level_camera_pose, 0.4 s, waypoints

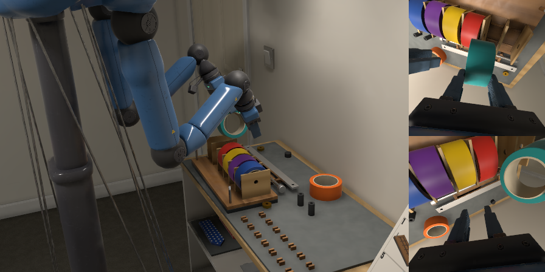R 127 602 1551, 25 87 43, -28 -36 89, 32. L 52 565 1676, 44 89 -11, -29 26 92, 48. Base. Camera 814, -2 37 93, 100 7 0
R532651638525587543472464589032 L513641669544589489471526592048 B500500500

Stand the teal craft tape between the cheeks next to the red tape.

R532651636524590537470470591032 L509642666540591510469503595038
